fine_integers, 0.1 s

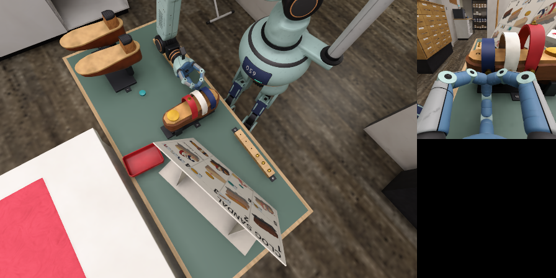R 351 -113 84, 25 97 -7, 83 -25 -49, 0, tips 0 -6 132, 6 4 132, -7 4 133. Base. Camera 708 185 746, -31 -18 -94, -65 75 7
35084,-11284,8413,-15985,-6813,-9817,0,0,-623,13243,562,416,13223,-685,410,13283,0,0,0

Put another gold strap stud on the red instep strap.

34681,-12137,8613,-15977,-6820,-9815,0,0,77,12843,-229,-82,12705,215,-90,12683,7,10,2
